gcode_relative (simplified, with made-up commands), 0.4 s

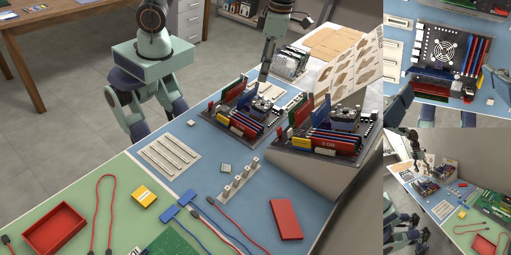R 454 97 211, 0 0 -100, 46 -89 0, 115. Base. Camera 771 -612 630, -47 55 -69, 73 68 5

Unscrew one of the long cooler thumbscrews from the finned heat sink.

G91 G1 X3.3 Y-3.6 Z-34.8 A0.0 B0.2 C0.0 S53.5
